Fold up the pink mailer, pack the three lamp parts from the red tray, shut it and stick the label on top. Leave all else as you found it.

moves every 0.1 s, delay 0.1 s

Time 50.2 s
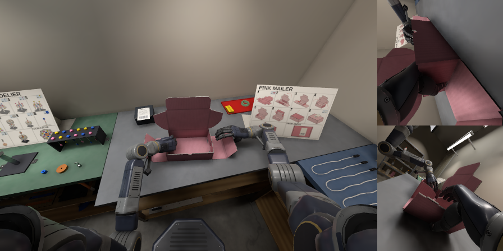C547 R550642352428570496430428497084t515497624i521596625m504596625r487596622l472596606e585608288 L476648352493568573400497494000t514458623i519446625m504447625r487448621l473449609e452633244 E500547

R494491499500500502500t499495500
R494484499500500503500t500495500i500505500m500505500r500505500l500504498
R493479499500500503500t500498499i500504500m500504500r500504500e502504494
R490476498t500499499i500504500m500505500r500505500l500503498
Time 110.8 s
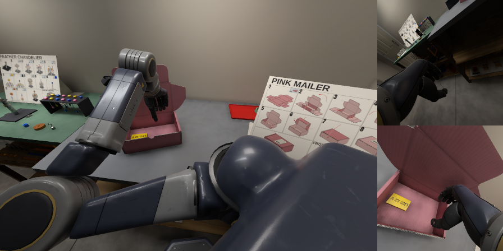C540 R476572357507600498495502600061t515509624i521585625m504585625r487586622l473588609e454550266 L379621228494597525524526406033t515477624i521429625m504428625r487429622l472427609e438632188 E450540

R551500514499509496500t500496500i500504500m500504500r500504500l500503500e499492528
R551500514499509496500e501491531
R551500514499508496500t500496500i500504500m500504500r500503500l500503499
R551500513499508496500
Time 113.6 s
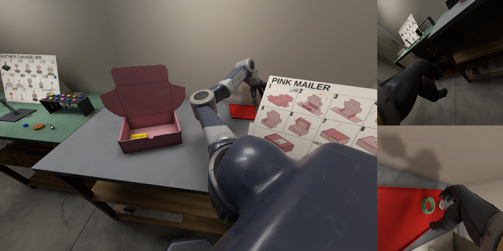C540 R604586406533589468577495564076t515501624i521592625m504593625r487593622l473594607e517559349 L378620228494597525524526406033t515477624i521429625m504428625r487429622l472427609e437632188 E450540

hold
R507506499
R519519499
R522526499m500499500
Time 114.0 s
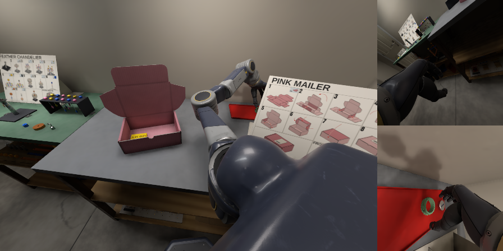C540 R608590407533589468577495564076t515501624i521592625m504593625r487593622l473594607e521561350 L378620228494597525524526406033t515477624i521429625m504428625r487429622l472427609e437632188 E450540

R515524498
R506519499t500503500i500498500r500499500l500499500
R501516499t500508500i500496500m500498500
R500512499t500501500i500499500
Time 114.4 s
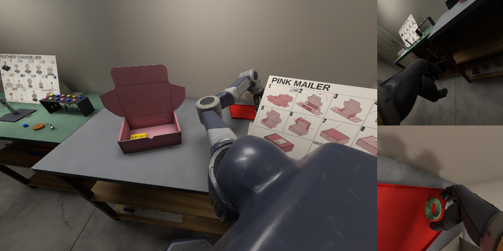C540 R612600407533589468577495564072t515504624i521590625m504592625r487592622l473593608e523566349 L378620228494597525524526406033t515477624i521429625m504428625r487429622l472427609e437632188 E450540

Rl500499501
Rl500498501
R500501498t502497500
R500501498t502508500i500491500m500492500r500492500l500488501
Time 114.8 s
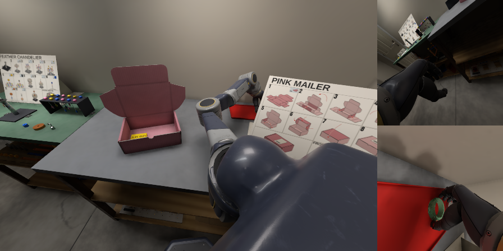C540 R612601407533589468577495564071t514504624i521591625m504591625r487592622l473591608e523567349 L378620228494597525524526406033t515477624i521429625m504428625r487429622l472427609e437632188 E450540

Rt501512500i500488500m500488500r500489500l500488501
Ri500488500m500488500r500489500l499495500
Rt502502500i500499500m501500500l499499500
Rt502506500i500497500m500503500
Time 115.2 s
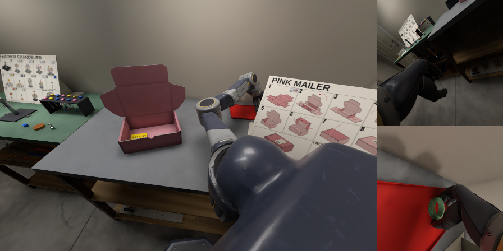C540 R612601407533589468577495564057t513509624i521582625m504580626r487580622l472582609e523567350 L378620228494597525524526406033t515477624i521429625m504428625r487429622l472427609e437632188 E450540

Rt502508500i500497500m500502500
hold
Rt502509500i500494500m500497500r500498500l500498500
Ri500493500r500497500
Rl500498500
Rt503509499
R498491499e497493500
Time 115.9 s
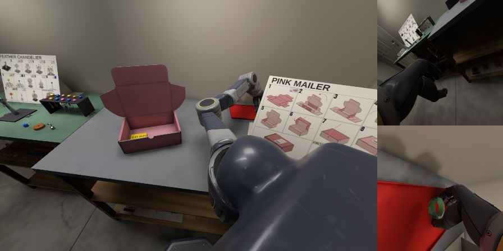C540 R612601407533589468577494564056t513510624i521583626m504581626r487577622l472579609e523567350 L378620228494597525524526406033t515477624i521429625m504428625r487429622l472427609e437632188 E450540

R493473499e495483501
R484463497500499500500e486480500
R471466492500497500500t500509500i499492499m500498499
R465475490500496500500
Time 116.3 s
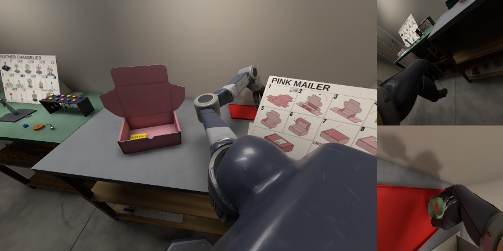C540 R606590406533589469576495565056t515511624i522583626m504581626r487576622l472579609e515560349 L378620228493597525524526406033t515477624i521429625m504428625r487429622l472427609e437632188 E450540

R468485491500497500500
R472490492500498500500
R473491492499498500500
R468490490499497500500e469496488
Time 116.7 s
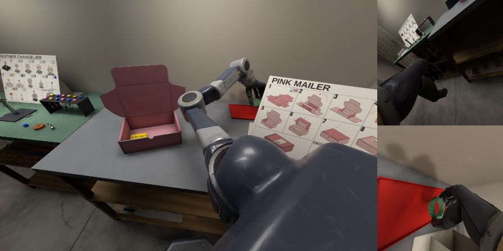C540 R592584402535589471573494568056t514510624i521582625m504580625r487576622l472579609e503559346 L378620228494597525524526406033t515477624i521429625m504428625r487429622l472427609e437632188 E450540

R459488487500496500500
R452487483500494501500t499509499i500493500
R451488480500491501500
R452490478500489500500e457494469
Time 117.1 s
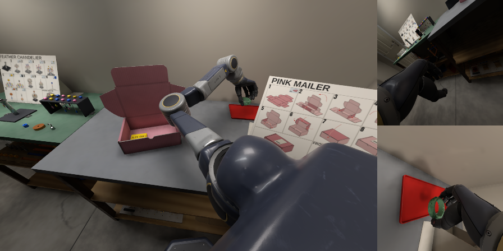C540 R574579396537589474567495574056t514511624i521583625m504581625r487576622l472579609e485558336 L378621228494597525524526406033t515477624i521429625m504428625r487429622l472427609e437632188 E450540

R453491476499487500500
R454492473499485500500
R455493472500484501500
R454494472500484501500e468493454
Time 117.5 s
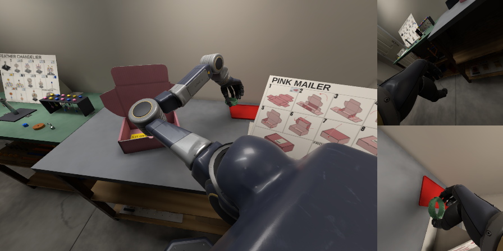C540 R553575386542589482549495587056t513511624i521583626m504581625r487576622l472579609e467556319 L378620228494597525524526406033t515477624i521429625m504428625r487429622l472427609e437632188 E450540

R454494472499485501500
R455494473499485501500
R457495475500484501500e481500452
R457496477500484501500e485498451
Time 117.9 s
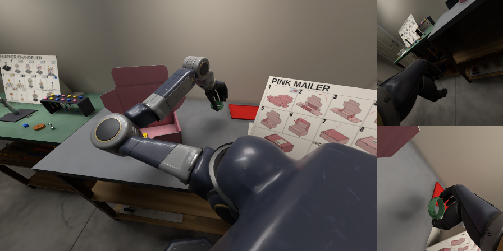C540 R532573374544590493526495596056t513511624i521583626m504581625r487576622l472579609e456555297 L378621228494597525524526406033t515477624i521429625m504428625r487429622l472427609e437632188 E450540

R457496479499484501500t502509499e489500454
R457498481499483500500e493502456
R456500484500483500500e497501458
R456500486500482501500e499502462
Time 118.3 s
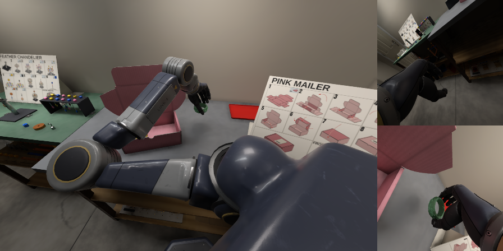C540 R512572366544590504500495600056t514511624i521583626m504581625r487576622l472579609e453555277 L378621228494597525524526406033t515477624i521429625m504428625r487429622l472427609e437632188 E450540

R458501487499482501500e501501467
R459502489499482501500e503498470
R458502490500482501500e504499471
R461505490500482501500
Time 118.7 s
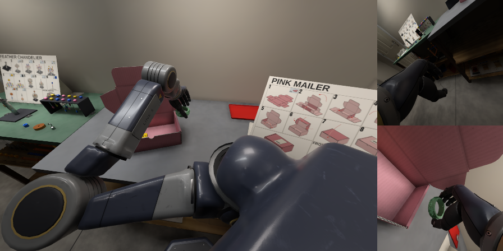C540 R492572361541590516473495596056t514511624i521583626m504581625r487576622l472579609e454555262 L378621228494597525524526406033t515477624i521429625m504428625r487429622l472427609e437632188 E450540

R467511492500483501500
R476521495500488501500
R486531498500494501500
R494539501e502520492 Le500500501
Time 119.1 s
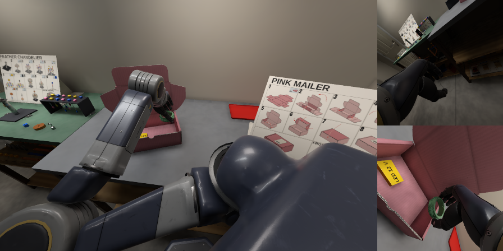C540 R479578358536590524453495588056t514511624i521583626m504581625r487576622l472579609e455558256 L378621228494597525524526407033t515477624i521429625m504428625r487429622l472427609e437632188 E450540

R499544502e503522495
R501538502e502520497 Le500500499
R502525501
R501515500
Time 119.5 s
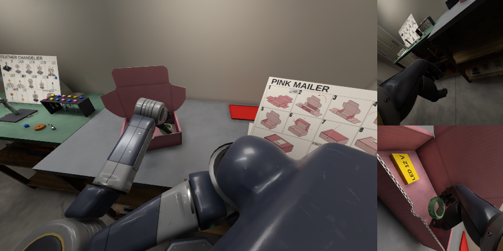C540 R477597359535590525452495588056t514511624i521583626m504581625r487576622l472579609e456569253 L378621228494597525524526406033t515477624i521429625m504428625r487429622l472427609e437633188 E450540

R501512500
R501509500t500504500i500496500m500499500
R501504500t499500500i500499500m500499500
Rt500498500i500502500m500502500r500502500l500502500
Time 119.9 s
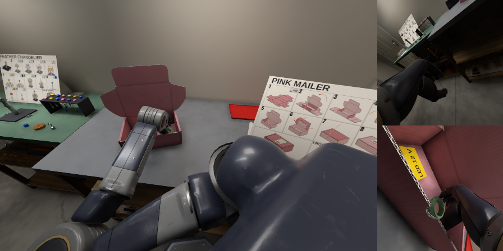C540 R477601359535590525452495588057t514510624i521583626m504581625r487576622l472579609e457571252 L378621228494597525524526406033t515477624i521429625m504428625r487429622l472427609e437632188 E450540

Rt500497500i500503500m500503500r500503500l500503500
Rt501497500i500504500m500505500r500505500l500505500
Rt501493500i500507500m500507500r500511500l500510500
Rt502493500i500504500m500506500r500511500
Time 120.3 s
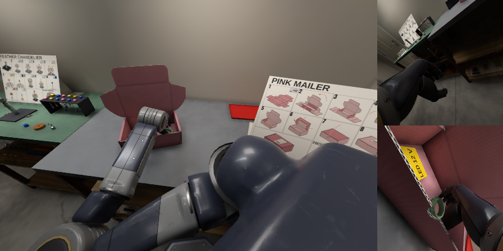C540 R477602359535590525452495588062t513508624i521586626m504584625r487579622l472582609e457571252 L378621228494597525524526407033t515477624i521429625m504428625r487429622l472427609e437632188 E450540

hold
Rl500502500
Rt502498501l500502499
Rt502499501
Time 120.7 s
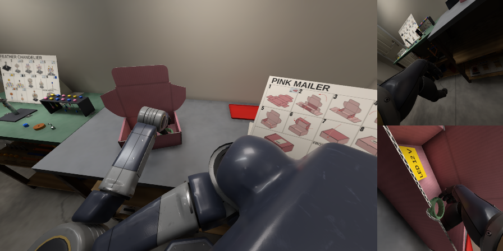C540 R477601359535590525452495588072t514502624i521590626m504589625r487590622l472591609e457571252 L378621228494597525524526407033t515477624i521429625m504428625r487429622l472427609e437632188 E450540

hold
Rt503500500
Rt503501500
hold
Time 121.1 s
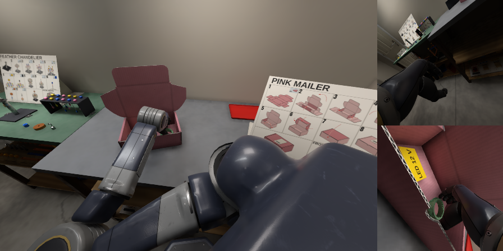C540 R477601359535590525452495588073t515501625i521590626m504590625r487590622l473589609e457571252 L378621228494597525524526407033t515477624i521429625m504428625r487429622l472427609e437632188 E450540

Rt502502500
Rt502502500
hold
R501497500t502502500
R501477499
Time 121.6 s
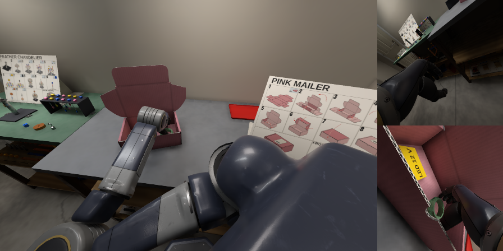C540 R477601359535590524452495588071t516503624i521590626m504590625r487590622l473589609e457571252 L378621228494597525524526407033t515477624i521429625m504428625r487429622l472427609e437632188 E450540

R502456498t500501500e497474505
R504449497t499500500e496467506
R507451497500501500500t498501500i500501500r500499500l499503499e498472506
R517462496500505499500i500499500e499481508
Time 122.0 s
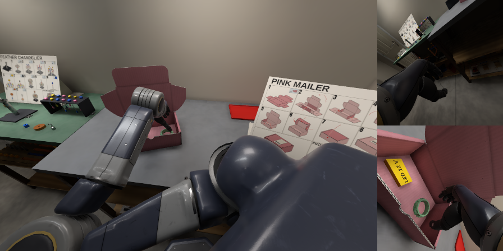C540 R478580358535590525452495588070t516504624i521590626m504590625r487590622l473589609e455559254 L378621228494597525524526407033t515477624i521429625m504428625r487429622l472427609e437632188 E450540

R529473495500510497500i500498500m500498500r500498500l499502500e499489508
R541485494499514496500t500505500i500499500m500499500
R549494494499516496500t500502500i500498500m500498500r500498500l500499500
R552498494500517496500t500505500l500499500
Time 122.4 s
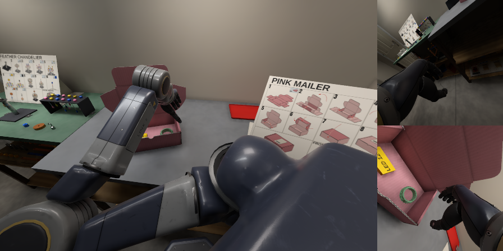C540 R495572355543589516470497595066t515507624i521589626m504588625r487588622l472590609e454556259 L378621228494597525524526407033t515477624i521429625m504428625r487429622l472427609e437632188 E450540

R553498495500517495500t500509500i500495500m500497500r500498500l500499500e496504521
R553499498500517495500t500501500i499500500m500499500e496501525
R552501502500516496500t500497500i500499500m500499500e497497531
R551502508499513497500t500495500
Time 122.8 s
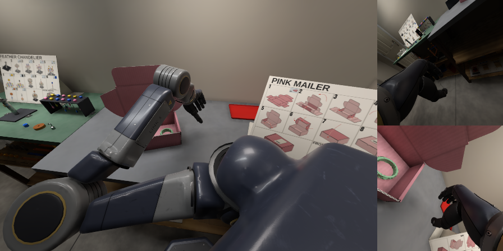C540 R519572353552586504496498600061t515510624i521586626m504586625r488586622l472589609e453556270 L378621228494597525524526407033t515477624i521429625m504428625r487429622l472427609e437632188 E450540

R551503513499510497500
R551505517500509497500
R550505519501509497500e509489548
R550505520500509497500e513489549
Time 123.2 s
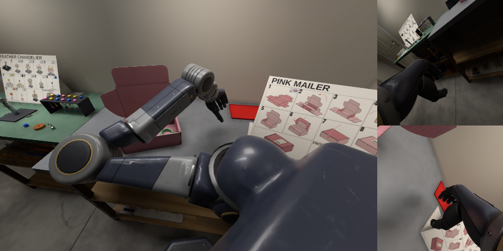C540 R541574360555583495511499599063t515508624i521586626m504586625r488586622l472589609e455551292 L378621228494597525524526407033t515477624i521429625m504428625r487429622l472427609e437632188 E450540

R550505520500509497500e518494551
R549506521501509498500e521497549
R548506523501510498500e524501547
R547507526500512496500e527512546
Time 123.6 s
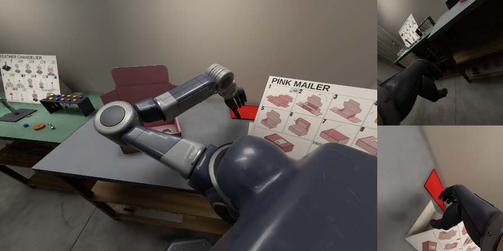C540 R561576368556582487524499597063t515508624i521586626m504586625r488586622l472589609e462549309 L378621228494597525524526407033t515477624i521429625m504428625r487429622l472427609e437632188 E450540

R546509528500515495500e530521544
R544510531500516496500e533525541
R543510533501517496500e539529539
R543511533501518495500e543528535
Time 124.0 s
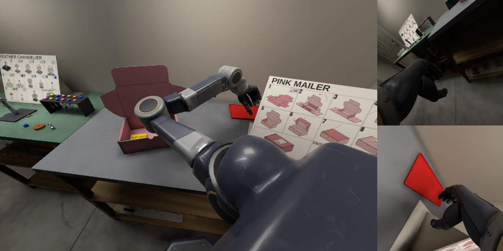C540 R581580380557578473546498589063t515508624i521586626m504586625r488586622l472589609e476555329 L378621228494597525524526406033t515477624i521429625m504428625r487429622l472427609e437632188 E450540

R543511533500518495500
R545511531500517495500
R547511527500516495500
R547511520501510497500e554506516
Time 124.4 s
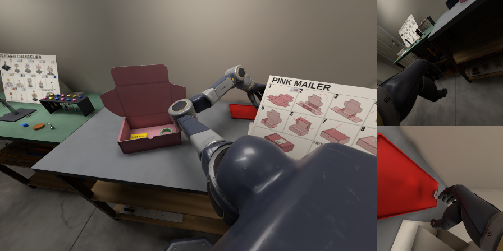C540 R603585395552573455570493571063t515508624i521586626m504586625r488586622l472589609e506568346 L378620228494597525524526406033t515477624i521429625m504428625r487429622l472427609e437632188 E450540

R547510514e546497510
R548509511
R546508508
R529505504
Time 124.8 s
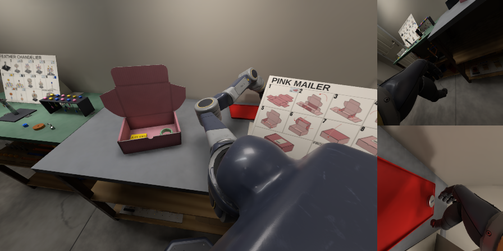C540 R624590400551573454573493568063t515508624i521586626m504586625r488586622l472589609e527567350 L378620228494597525524526406033t515477624i521429625m504428625r487429622l472427609e437632188 E450540

hold
R499498500
hold
R502500499
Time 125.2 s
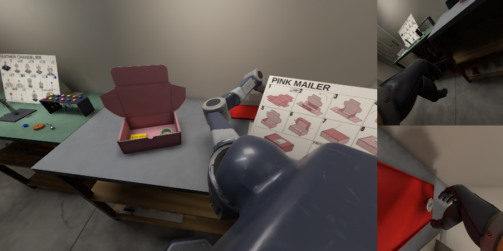C540 R627590400551573455572492569063t515508624i521586626m504586625r487586622l472589609e530567349 L378621228494597525524526406033t515477624i521429625m504428625r487429622l472427609e437632188 E450540

R513508498
R523515498i500501500r500499500l500499500
R520517498t500505500i500498500m500499500
R511515498t500502500m500498500r500498500l500498500
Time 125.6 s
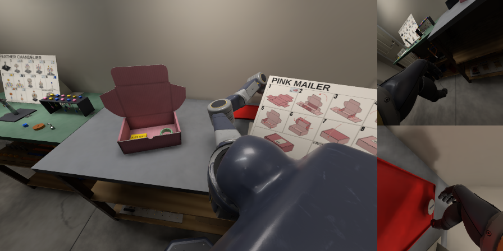C540 R634596400551573454572492569062t515509624i521586626m504586625r488586622l473588609e536569349 L378620228493597525524526406033t515477624i521429625m504428625r487429622l472427609e437632188 E450540

R504514499t500504500i500499500m500499500
R501512498t500499500i500499500m500498500
R500507499
hold
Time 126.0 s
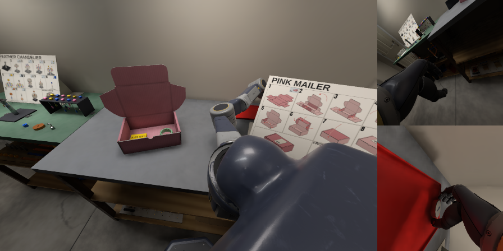C540 R635601400552573455572492569058t514511624i521584626m504584625r488584622l473586609e537572348 L378620228494597525524526406033t515477624i521429625m504428625r487429622l472427609e437632188 E450540

hold
Rt501503500i500497500m500496500r500496500l500495500
Rt501511500i500489500m500488500r500488500l500487500
Rt501512500i500488500m500488500r500488500l500488500
Rt501507500i500493500m500494500r500495499l500496500
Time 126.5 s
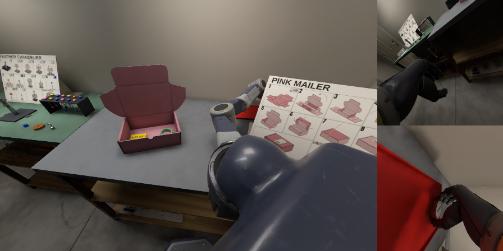C540 R635601400551573455572492569046t514516624i521578626m504576625r488577622l473577609e537572348 L378620228494597525524526406033t515477624i521429625m504428625r487429622l472427609e437632188 E450540

Rt501502499i500498499m500502500r500498499l500499500
Rt501506499i500496499m500503500
hold
Rt502508499i500494499m500498499r500497500l500497500
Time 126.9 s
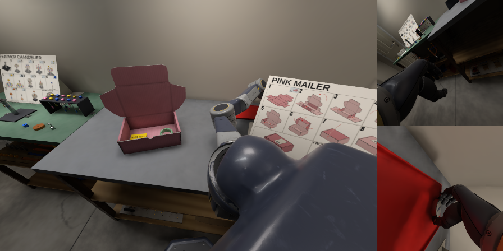C540 R635601400552573455572492569043t514518624i521577625m504575625r488573621l473575609e537572348 L378620228494597525524526406033t515477624i521429625m504428625r487429622l472427609e437632188 E450540

Ri500493499
hold
Rm500499500
R500497499
R497485499e496490502
